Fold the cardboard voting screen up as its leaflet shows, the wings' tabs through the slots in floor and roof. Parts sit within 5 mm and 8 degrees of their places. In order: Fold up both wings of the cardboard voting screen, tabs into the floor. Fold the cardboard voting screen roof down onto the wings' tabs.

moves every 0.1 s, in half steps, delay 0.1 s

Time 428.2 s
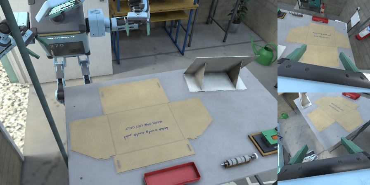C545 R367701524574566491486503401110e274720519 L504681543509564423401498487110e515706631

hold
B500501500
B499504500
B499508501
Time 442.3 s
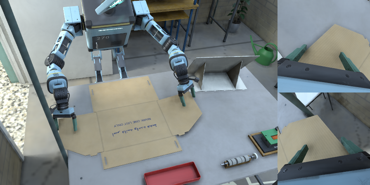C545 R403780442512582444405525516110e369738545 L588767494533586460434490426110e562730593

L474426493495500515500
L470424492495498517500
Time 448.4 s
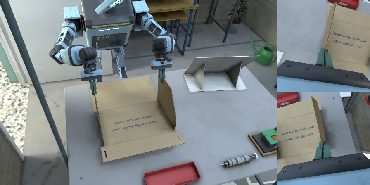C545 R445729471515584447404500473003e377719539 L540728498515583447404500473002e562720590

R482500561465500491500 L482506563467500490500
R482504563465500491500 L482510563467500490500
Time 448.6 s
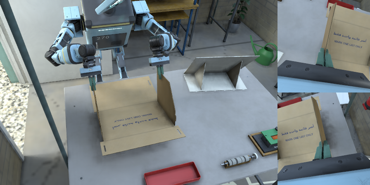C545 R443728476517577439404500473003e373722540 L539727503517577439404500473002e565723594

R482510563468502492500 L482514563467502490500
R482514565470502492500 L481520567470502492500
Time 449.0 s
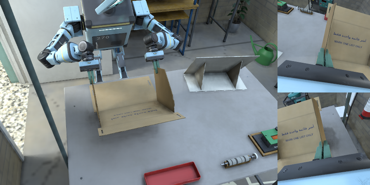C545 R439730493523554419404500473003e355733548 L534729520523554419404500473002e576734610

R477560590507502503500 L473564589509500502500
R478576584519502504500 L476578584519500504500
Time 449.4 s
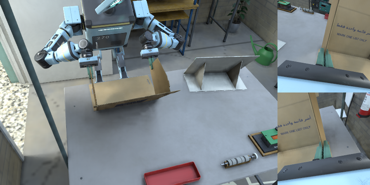C545 R434739511522554419404500473003e349738553 L529738537523553418404500473003e578739617

R493602526526500507500 L495604524526500507500
R500592502524502505500 L499592504524500505500
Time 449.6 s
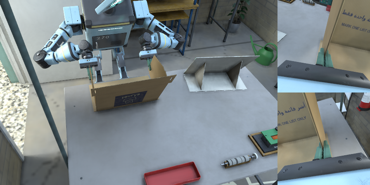C545 R432748517522560423404500473003e347740555 L527747543522559422404500473002e579741621

R503576493520500506500 L501576494522500506500
R501554494515500505500 L502556491517500505500
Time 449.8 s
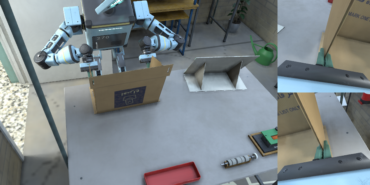C545 R432757518521564426404500473002e346743557 L527756544521564426404500473002e579744624

R499536496513500504500 L501538496
hold
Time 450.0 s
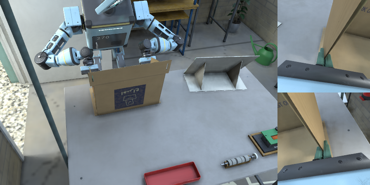C545 R432762517520565427404500473003e346745559 L527761544520565427404500473003e578746625

R501514496
L501510496
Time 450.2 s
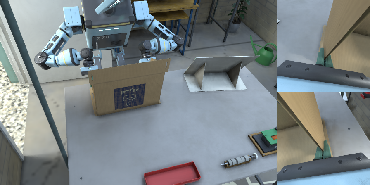C545 R432763517520567429404500473002e346745559 L527762544520567429404500473003e578746625

hold
R500508498
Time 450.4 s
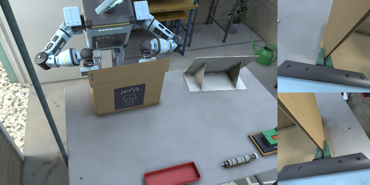C545 R432763517520568429404500473003e346745558 L527763543520568429404500473003e578746624

R498514498 L498514498
R494520499504498501500 L496520499
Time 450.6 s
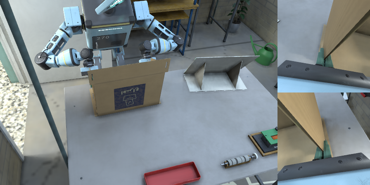C545 R432763517520568429404500473003e346745559 L527763543520568429404500473003e578746624

R494522499 L496522501506498501500
R496522501507498503500 L498522500
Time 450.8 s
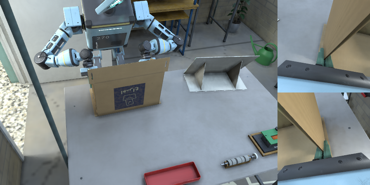C545 R431765517521567429404501472003e345745560 L527764544520567429404500473003e578747625

R498520500 L500520500
R500518500 L502518498
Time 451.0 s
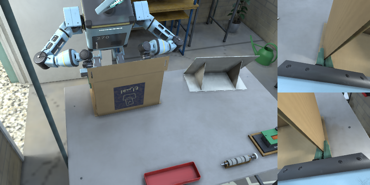C545 R431766518521567429404500471003e344746560 L527765544521567429404500472003e578748625

R500516498 L502516498
R502516498 L500516498
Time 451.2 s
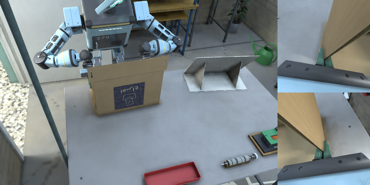C545 R431767518521567429404500471003e344746561 L527766544521567429404500472003e578748625

hold
hold
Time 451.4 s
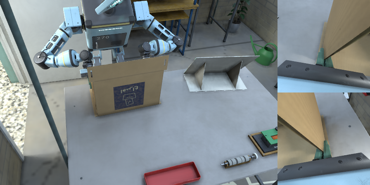C545 R431767518521567429404500471003e344746561 L527767544521567429404500472003e578748625

hold
R500500498500500500500
hold
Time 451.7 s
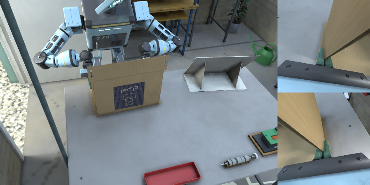C545 R431767518521568429404500471003e344746561 L527767544521568429404500472003e578748625

hold
hold
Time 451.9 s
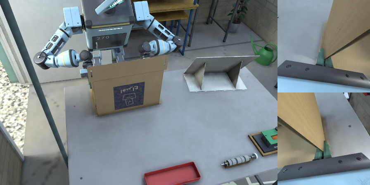C545 R431767518521568429404500471003e344746561 L527767544521568429404500472003e578748625

hold
R502502498500500500532
hold
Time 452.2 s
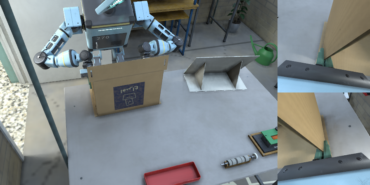C545 R431767518521568429404500471011e344746561 L527767544521568429404500472003e577748625

hold
hold
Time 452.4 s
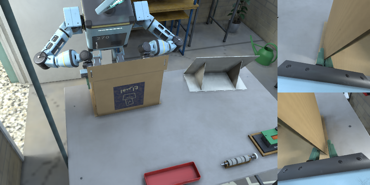C545 R431767518521568429404500471032e344746561 L527767544521568429404500472003e577748625

R500496500
R500480502504500501500
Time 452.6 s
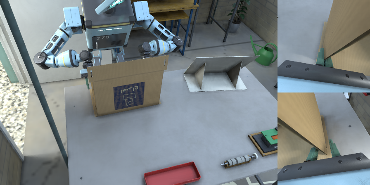C545 R431767518521568429404500471035e344746561 L527767544521568429404500472003e577748625

R502458502
R504428501500500500500
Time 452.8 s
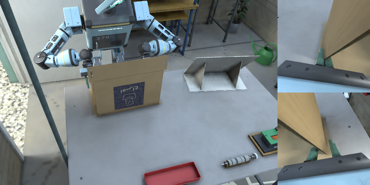C545 R431764518521569431404500471035e344746560 L527767544521568429404500472003e577748625

R504408501498500500500
R502400502496502501500
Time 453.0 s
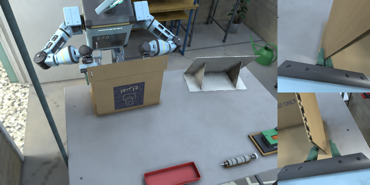C545 R431755518521568430404500471035e346743558 L527767544521568429404500472003e577748625

R502396502496500499500e522446465
R505398497496500499500e513418465
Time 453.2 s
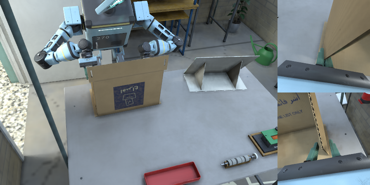C545 R432741519521567429404500471035e350736552 L527767544521568429404500472003e577748625

R507398493496500499500e508404468
R516400487498500498500e517402472
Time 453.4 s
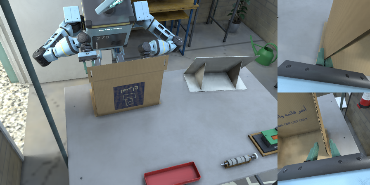C545 R432729518521565427404500471035e351725548 L527767544521568429404500472003e577748625

R524404479498500498497e526412476
R535406473496500499500e533416479
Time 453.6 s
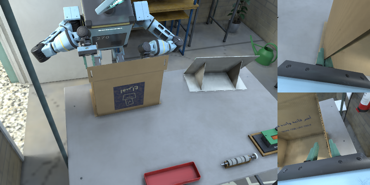C545 R434721517521565427404500472034e352720547 L527767544521568429404500472003e577748625

R540410467496500499500e543428481
R544414463495500497500e549448482
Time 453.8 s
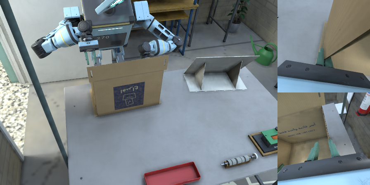C545 R438711513521564426404500472032e356710544 L527767544521568429404500472003e577748625

R547418460495500497496e556452485
R551422459
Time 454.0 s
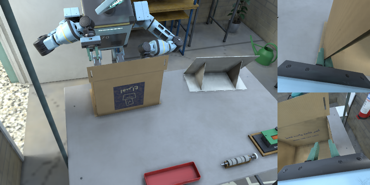C545 R443702509522562425404500472027e361704542 L527767544521568429404500472003e577748625

R555422458496500499500
R558432454
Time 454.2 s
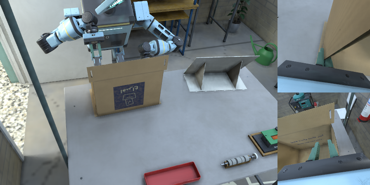C545 R449693505522562424404500472028e368698541 L527767544521568429404500472003e577748625

R562434451496500499495
R565440448
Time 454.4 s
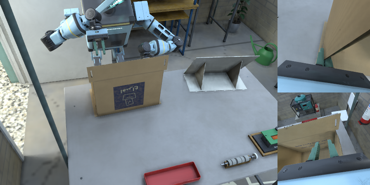C545 R456685500522561424404500472023e376693540 L527767544521568429404500472003e577748625

R569448445496498499497
R572458443
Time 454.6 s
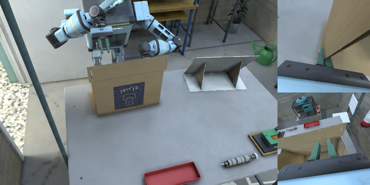C545 R463678494522560423404500472019e384688541 L527767544521568429404500472003e577748625

R576470440498500498496
R580484439
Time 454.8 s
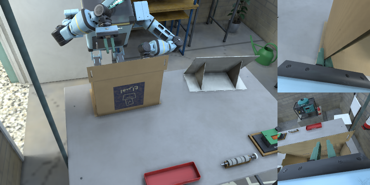C545 R471674488523560423404500471016e393685542 L527767544521568429404500472003e577748625

R582502439
R579526445 L502510498
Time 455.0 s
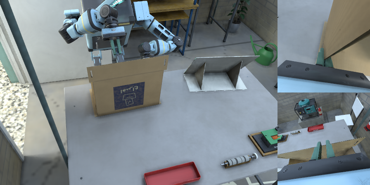C545 R483673480523560423404500472016e409681546 L527767544521568429404500472003e577748625

R571546455500500500500
R549560472
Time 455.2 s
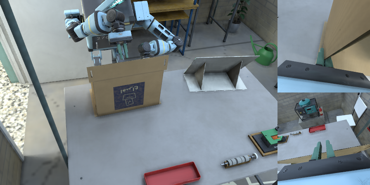C545 R489676476523560423404500472016e414681547 L527767544521568429404500472003e577748625

R529562492500500500497
R506540517
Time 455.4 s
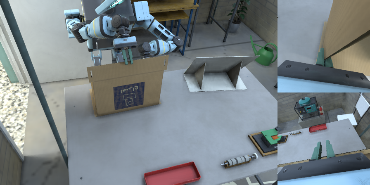C545 R493682474523560423404500472014e420683549 L527767544521568429404500472003e577748625

R490516543502500500500
R482508561504500501500
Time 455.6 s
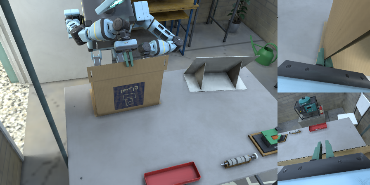C545 R493685477523560423404500472013e418686547 L527767544520568429404500472003e577748625

R481514569509500502500
R482526573511500504500
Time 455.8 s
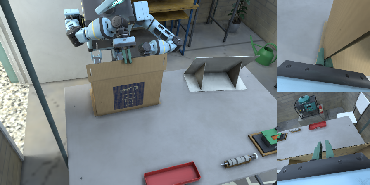C545 R491686484522561424404500472013e413687545 L526767544520568429404500473003e578748625

R486540570513498505500
R489556559515498505500
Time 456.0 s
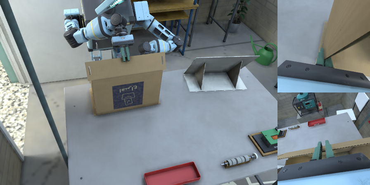C545 R488689492521564426404500472012e409688543 L526767544519568429404500473003e578748626

R493564548515500503500
R496560531513500504500
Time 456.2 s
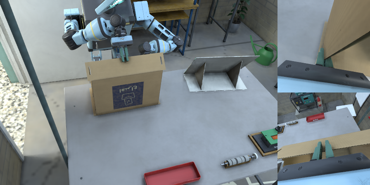C545 R487695497521568429404500472013e407691542 L526767544519568429404500473003e578748626

R498554519511500504500
R500542508
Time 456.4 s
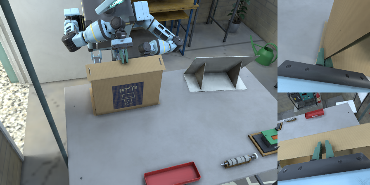C545 R486700500520570432404500472013e406694541 L526767544519568429404500473003e578748626

R500534502
R500526498
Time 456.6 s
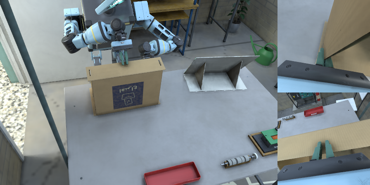C545 R486704501520571433404500472013e405696541 L526767544519568429404500473003e578748626

R500522498
R502520498
